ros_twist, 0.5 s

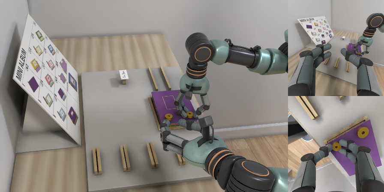R 339 -219 862, 0 0 -100, 88 -48 0, 15, tips 0 -17 145, 12 16 146, -12 14 146. L 474 41 1045, 28 -94 -20, -96 -29 0, 23, tips 0 21 145, 12 -20 146, -12 -19 146. Base. Camera 669 601 1554, -17 -79 -59, -98 18 3

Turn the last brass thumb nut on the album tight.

right_twist: {linear: {x: 0.001, y: 0.001, z: 0.000}, angular: {x: -0.01, y: -0.01, z: -2.10}}
right_gripper: {position: 0.000}
right_thumb: {thumb_x: 0.000, thumb_y: -0.005, thumb_z: 0.002}
right_index: {index_x: 0.000, index_y: 0.004, index_z: 0.002}
right_middle: {middle_x: 0.000, middle_y: 0.002, middle_z: 0.001}
left_twist: {linear: {x: 0.000, y: 0.000, z: 0.000}, angular: {x: 0.00, y: 0.00, z: 0.00}}
left_gripper: {position: 0.023}
left_thumb: {thumb_x: 0.000, thumb_y: 0.000, thumb_z: 0.000}
left_index: {index_x: 0.000, index_y: 0.000, index_z: 0.000}
left_middle: {middle_x: 0.000, middle_y: 0.000, middle_z: 0.000}
cmd_vel: {linear: {x: 0.000, y: 0.000}, angular: {z: 0.000}}
